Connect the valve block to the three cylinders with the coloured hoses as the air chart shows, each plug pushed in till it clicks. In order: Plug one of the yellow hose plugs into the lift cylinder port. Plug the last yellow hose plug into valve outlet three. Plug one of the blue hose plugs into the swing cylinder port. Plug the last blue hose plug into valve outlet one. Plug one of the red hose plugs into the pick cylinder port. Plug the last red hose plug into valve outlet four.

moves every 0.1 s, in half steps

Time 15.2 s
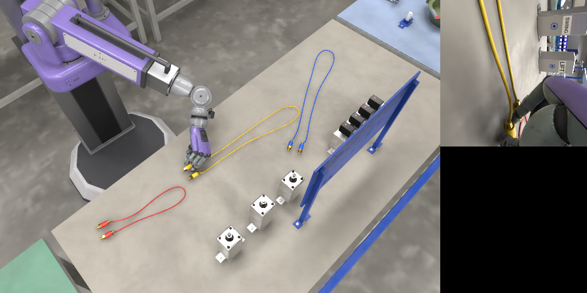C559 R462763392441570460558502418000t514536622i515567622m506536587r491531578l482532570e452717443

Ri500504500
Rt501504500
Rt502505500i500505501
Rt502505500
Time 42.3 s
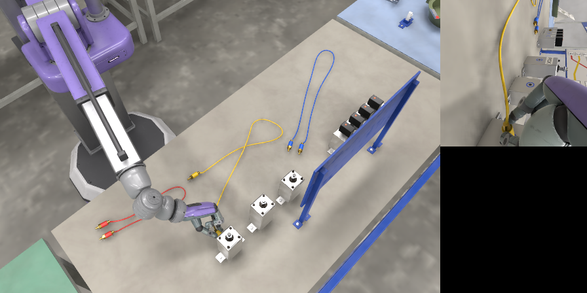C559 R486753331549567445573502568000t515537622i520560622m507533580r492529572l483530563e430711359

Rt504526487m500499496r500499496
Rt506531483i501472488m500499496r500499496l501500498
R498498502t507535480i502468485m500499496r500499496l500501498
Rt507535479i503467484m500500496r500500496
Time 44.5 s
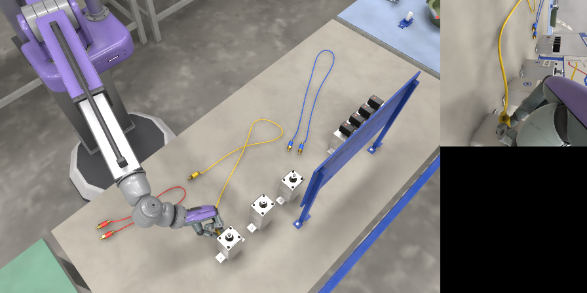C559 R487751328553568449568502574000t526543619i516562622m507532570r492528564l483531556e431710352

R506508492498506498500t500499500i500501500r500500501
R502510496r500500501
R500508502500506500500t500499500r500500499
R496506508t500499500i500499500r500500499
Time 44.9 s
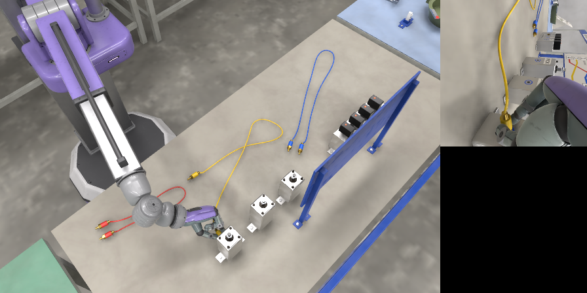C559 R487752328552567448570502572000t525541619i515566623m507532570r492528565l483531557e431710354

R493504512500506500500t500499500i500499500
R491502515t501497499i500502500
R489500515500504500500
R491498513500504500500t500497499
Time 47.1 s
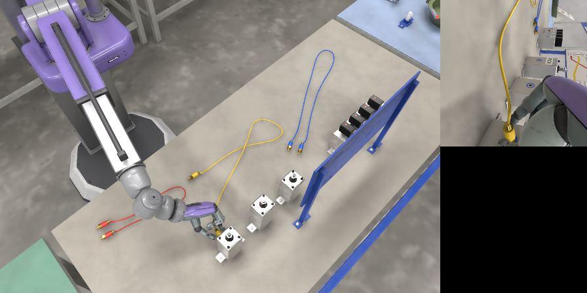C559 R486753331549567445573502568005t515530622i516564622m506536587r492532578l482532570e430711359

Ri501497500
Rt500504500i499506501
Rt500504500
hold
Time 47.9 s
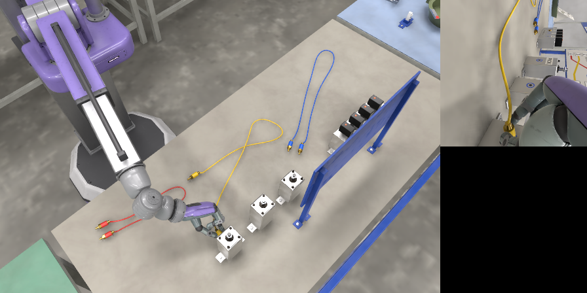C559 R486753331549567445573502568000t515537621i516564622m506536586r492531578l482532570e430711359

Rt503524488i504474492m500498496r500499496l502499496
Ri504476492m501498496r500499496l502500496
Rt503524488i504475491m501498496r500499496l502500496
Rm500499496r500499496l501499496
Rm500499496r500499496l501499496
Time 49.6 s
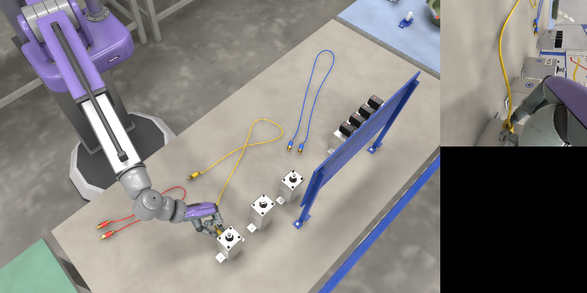C559 R487752330550567446572502570000t519540620i516562622m507532570r492529564l483531557e431710357

R509498479500496498500t501530483
R509500479t500530482
R511500477498498500500
R511502475498498500500
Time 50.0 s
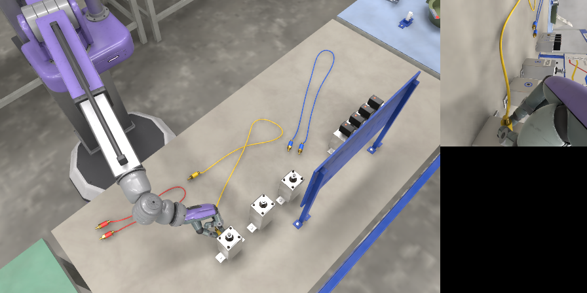C559 R487752329552568448569502572000t523542619i516563622m507532570r492529564l483531557e431710354

R513502477500498500500
R511504479
hold
R511506483498502498500
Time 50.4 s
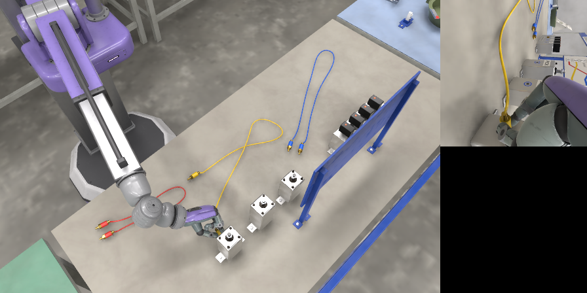C559 R487752328553568450568502574000t526543618i516563622m507532570r492529564l483531557e432710352

hold
hold
hold
R507506488498504500500t497514494i503481495r500500499
R506506492498506500500t500500501i500499500r500499500
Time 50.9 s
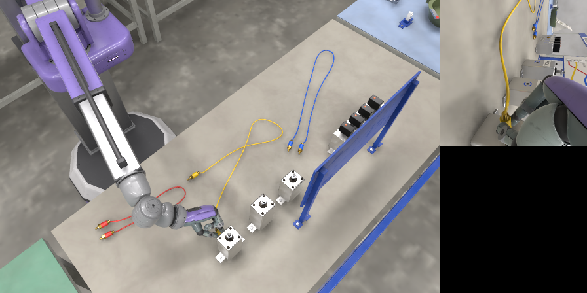C559 R487752328553567449568502574000t526543619i515564622m507532570r492529564l483531557e431710352

R504506496t500499500i500501500r499500500
R500508500500506500500r500501500
R494506508500506500500t500500499r500501500
R491504513500506500500t500500499i500499500
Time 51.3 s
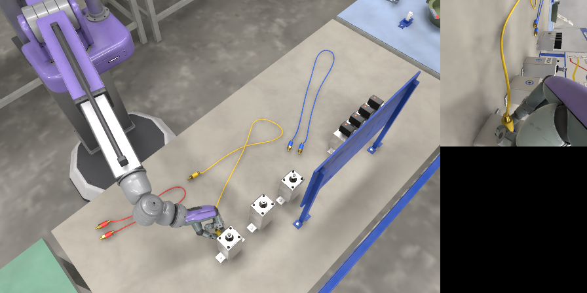C559 R487753329551567447570502571000t525540619i515567623m507532570r492529565l483531557e431711354

R489500515t500498499i500502500r500500499
R489500515500504500500
R491498515
R493498512500504500500t498496501m500500503r500500503l500500502
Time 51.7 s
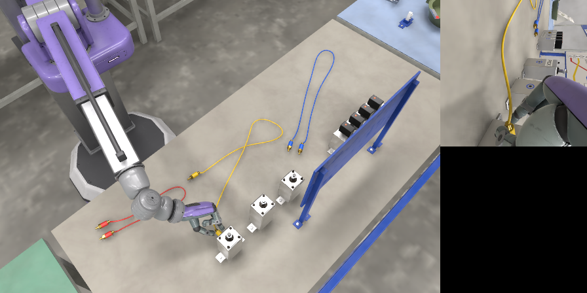C559 R485753331550567446572502569000t525539618i515568623m507532570r492529565l483531557e429711358

R493498510t494493503i500499500m500502510r499501507l499501505
Rt492492503i500498500m500502508r499501506l500500506
R496498504t493494503r499502508l500500510
Rt495496501m500501506r500501507l500501508
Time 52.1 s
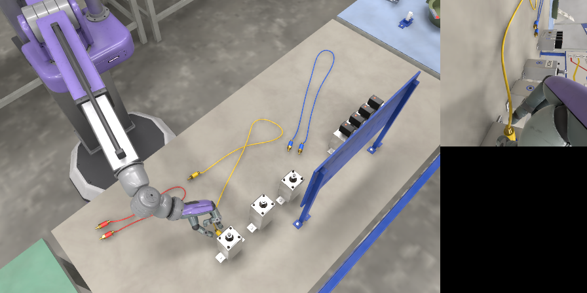C559 R484753332549568445573502569005t517530622i515567623m507534579r491530574l482531565e429711360

Rm500501506l500500505
Rm499502507l500501502
Rl500501502
R500498498l500501502
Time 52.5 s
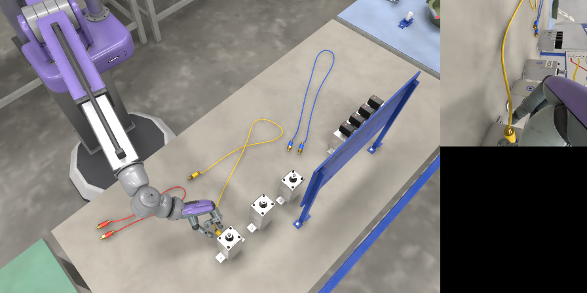C559 R485753332549568445573502569007t516529622i515566623m506536586r492531578l482532569e428711360

R504498496m500501501
R508498494
R508498494
R504498496
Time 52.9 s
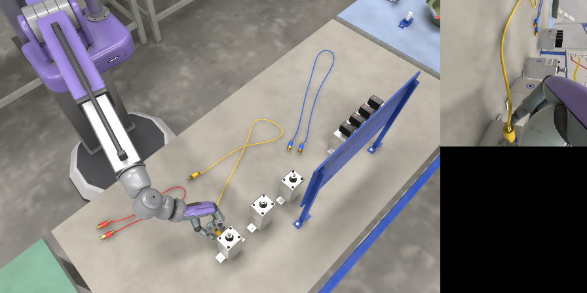C559 R486753331549568445573502569007t516529622i515566623m506536587r492531578l482532570e430711359

hold
hold
Rt499501500i500498499
Rt500504500i501495499
Rt500504500i501497499
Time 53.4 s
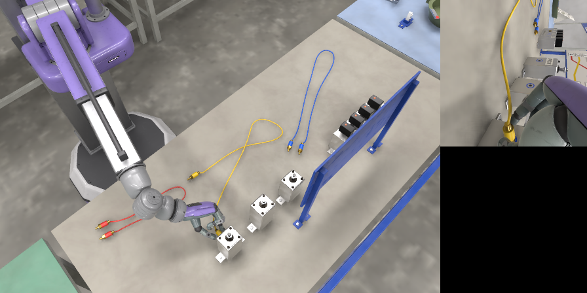C559 R486753331550568445573502569004t515531622i516563622m506536587r492531578l482532570e430711359

Rt500504500i500502500
Rt500504500i499508501
Ri499508501
Rt499503500i499506501
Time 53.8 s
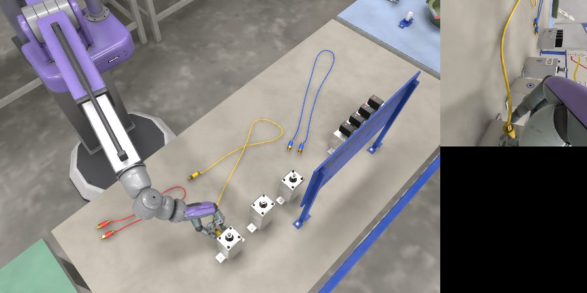C559 R486753331549568445573502569003t515535622i515570623m506536587r492531578l482532570e430711359

Rt500504500
Rt500502499i500497500
Rt501510496i502488498m500499497r500500497l501500499
Rt502518491i503478495m500498496r500499496l501499496
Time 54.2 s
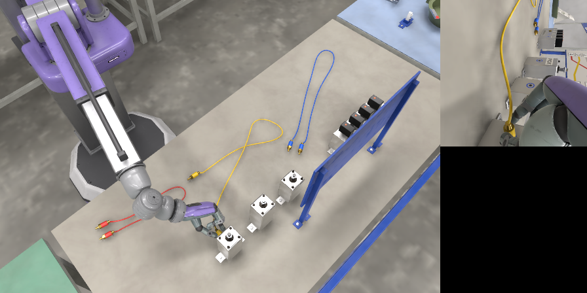C559 R486753331549568445573502569000t515538621i516565622m506536585r492531577l482532569e430711359

Rt503523488i504475492m500498496r500499496l502499496
Rt503522489i503480493m500498496r500499496l502499496
Ri503480493m501498496r500499496l502500496
Rm501499496r500499496l501499496
Rt503522489m500499496r500499496l501499496
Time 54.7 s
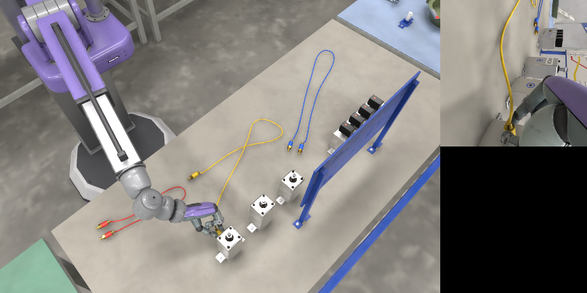C559 R486753331549568445573502569000t515539620i516563622m507534580r492529572l484531563e430711359

Rm500499496r500499496l500499496
Rm500499496r500499496
Rm500499496r500499496
Rm500499496r500500496l500501499
Rt505528484i505473489m500499496
Rt505530482i505471488m500500496r500500497l500501499
R500496500t505531482i506470488r500500497
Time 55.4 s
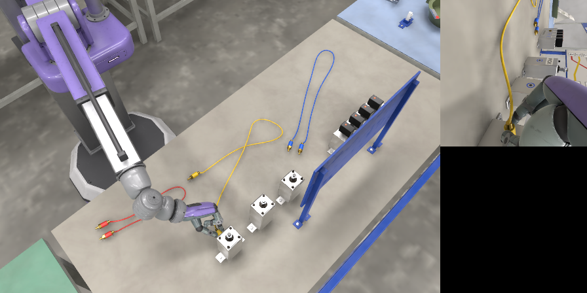C559 R486753331549568445573502569000t515539620i516563622m507532572r492528566l483531557e430711359

R500496498m500500498
R500496496
R502496492
R503496490500498498500
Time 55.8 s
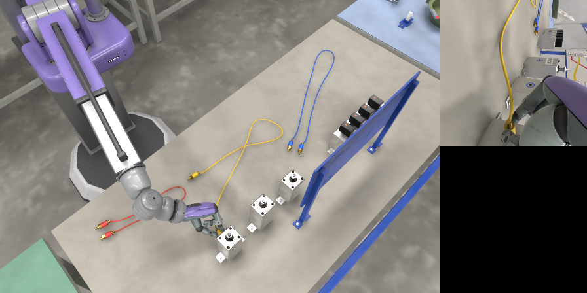C559 R486753331550568446572502569000t516540620i516563622m507532570r492528564l483531557e430711358

R505496486t504529483i506468487r500501498
R505496482498496498500
R507496480
R509498479500498500500
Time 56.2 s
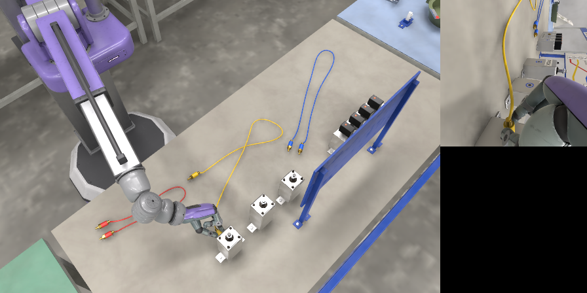C559 R486753330552567447570502571000t518542619i516565623m507532570r492529564l483531556e430711356

R511500479500498500500
R511500477
R511500477498498498500
R511502479
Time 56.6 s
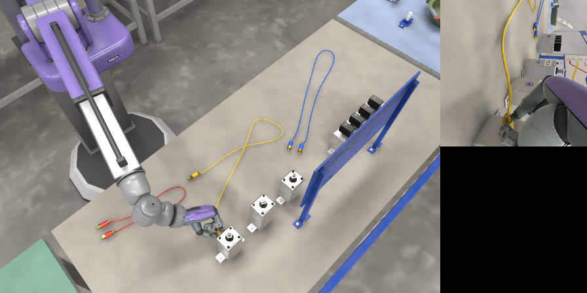C559 R487752328553568449568502573000t522544618i516566623m507532570r493529564l483531556e431711353

hold
hold
R507502486t498519490i504473491
R505502490500506500500t499507497i501491498r500500499
R504504496t500499500i499500500r499500500
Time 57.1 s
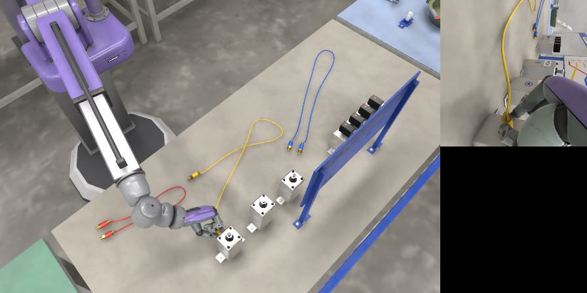C559 R487752328553568449568502573000t523545618i519568623m507532570r493529564l483531556e431710353

R500504502498506500500t499499500i498500500r499500500
R498504508498506500500t499499500r500500499
R495502512500506500500t500499500i500499500r500500499
R493500514
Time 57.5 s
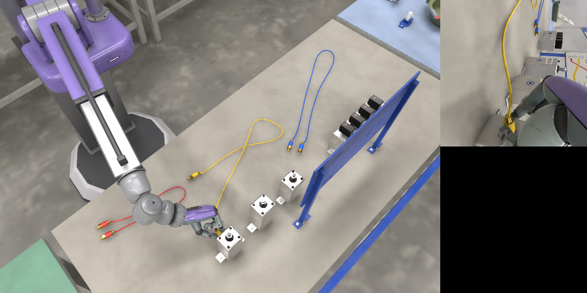C559 R486753329551567447571502571000t522541619i516569623m507532570r492529564l483531556e430711356

R491498515500504498500t501502499
R491498515
R493498512500504500500i500499500
R495498510t501503499i500498500
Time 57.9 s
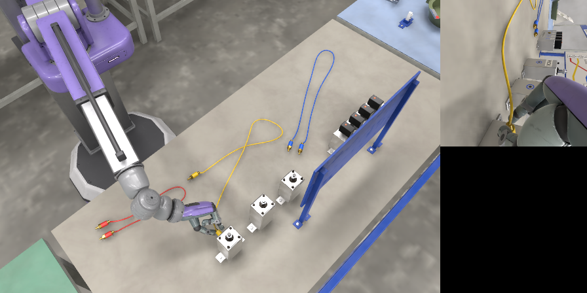C559 R485753331550567446572502569000t522541618i516568623m507532570r492529564l483531556e429711359

R494498508500502500500i500497500
Ri500497500
Ri500497500
Rt500502499
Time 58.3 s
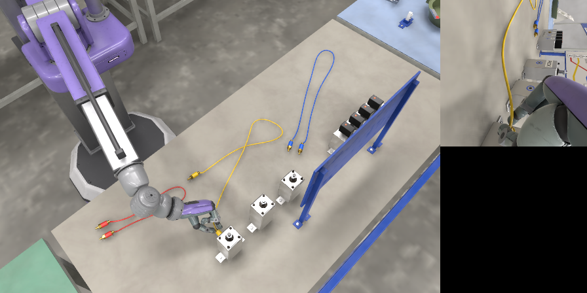C559 R484753332550567445573502568000t523543618i516564623m507532570r492529564l483531556e428711360

Rt499501499
hold
hold
hold
hold
Rt499500500
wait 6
Rt498501500
hold
hold
Rt499501499
hold
hold
hold
R485486517t499502500i500498500
R470474532t499500500i500501500
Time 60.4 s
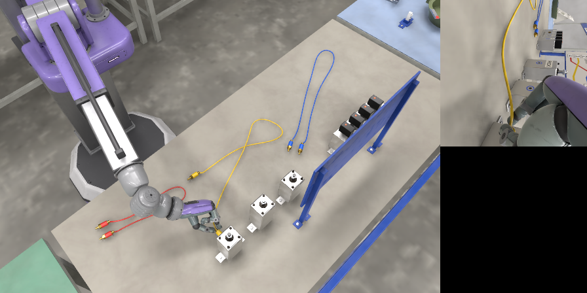C559 R484753333550567445573502568000t522544617i516564623m507532570r492529564l483531556e428710361

R462470540t499495502i500502500m500500503r500500503l500500502
R464472538t497487504i499504501m500501506l500500505
R470476532t495487504m500501506r499501509l500501510
R475480525t495489503m499503510r499501506l500500506
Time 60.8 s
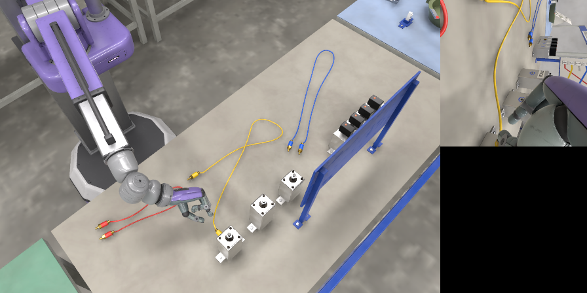C559 R477747341550567445573502568001t519534620i516567623m507533575r492529568l482531561e421706369

R485488515m500502507r499501504l500500506
Rm500502506r500501503l500500505
Rm500502506r500501503
Rt499499500r500501503
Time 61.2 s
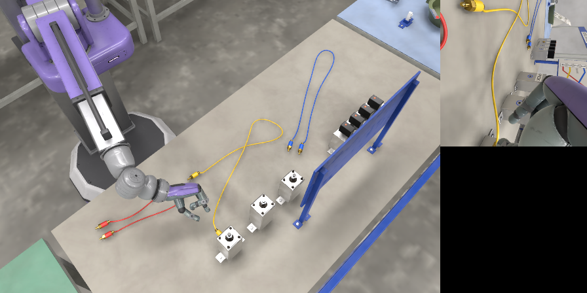C559 R475746343550567445573502568008t516528622i515567623m507535584r492530575l482531568e419705371

Rr500501503l500501502
R507496484502502502500l500501502
R522494455506506506500
R534504436506508506500
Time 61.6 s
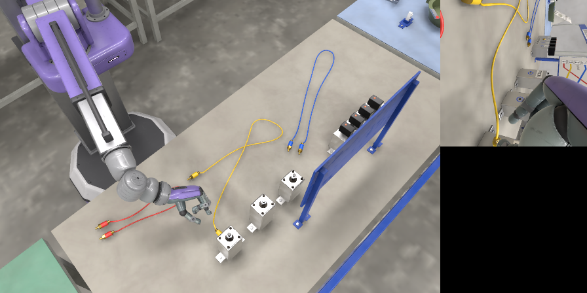C559 R477746339548569446574502567009t515528622i515567623m506536587r492531578l482532570e422704367

R536524434
R529546448
R518562469
R509562485
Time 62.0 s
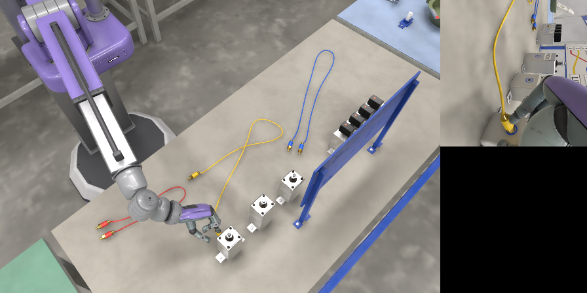C559 R483752329546571446575501566009t515528622i515567623m506536587r492531578l482532570e428709357

R507566486
R511568481i500501500
R506508494500500500500
Ri501496500
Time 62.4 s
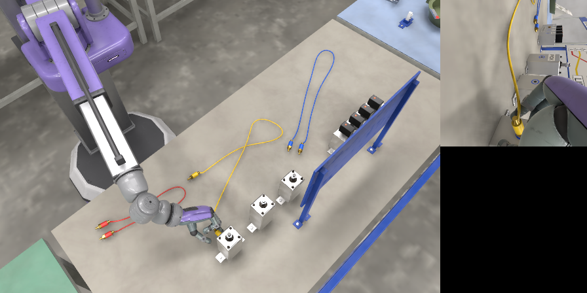C559 R484757329548570447575499566011t515528622i515572623m506536587r492531578l482532570e428714356

Ri501494499
hold
Ri500494499
hold
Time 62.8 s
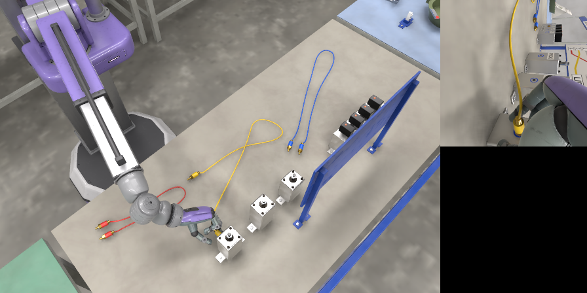C559 R484755328548570446575499566010t515528622i516569623m506536587r492531578l482532570e428713356

Ri500494499
hold
Ri500493499
Ri499493499
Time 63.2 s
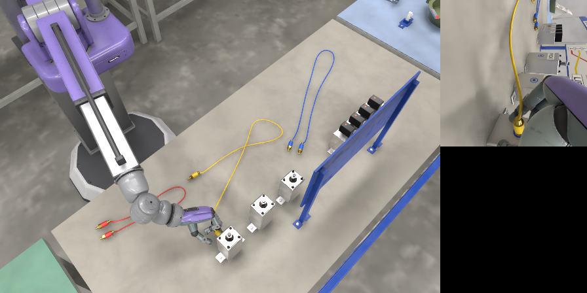C559 R484755329548570446575500566010t515528622i515569623m506536587r492531578l482532570e428713356

hold
Ri500493499
R496494500t500502500i500497500
R499494510t501510498i502491499m500499497r500499497l501500499
R499490520t502518494i503482496m500498496r500499496l502499496
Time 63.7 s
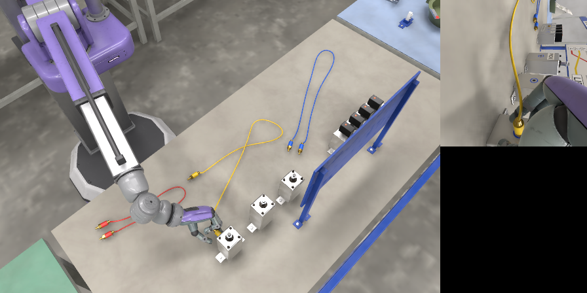C559 R484755329548570446575500566007t515530621i515568623m506536586r492531578l482532570e428712357

R490472531t500497501i500499500m500500501r499500500l500501501
R476454535500502500500t499491502i499505500m500501502l500501502
R466444540500510500500i498508501r500501502
R466452540500520500500
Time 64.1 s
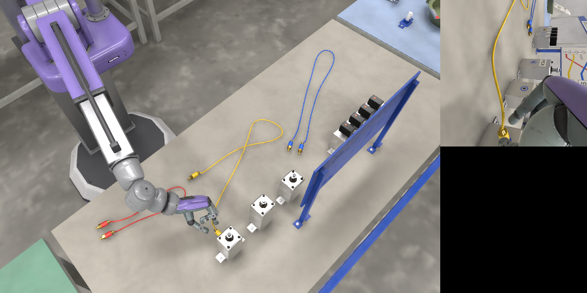C559 R481749334547570446576500565006t515530621i516566623m506536586r491531578l482532570e425706365

R472462536500532500500i500501500
R478470531500538500500i500499500
R480474529500540500500
R480474529500540500500
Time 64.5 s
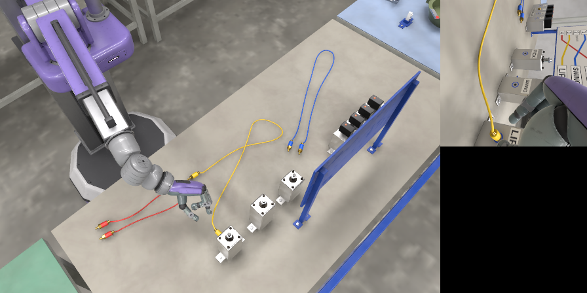C559 R475742342531570436590500544010t515527622i515568623m506536587r492532578l482532570e422701380

R475476527498542500500
R475478525498542500500
R471480524498540502500
R469482522500540502500
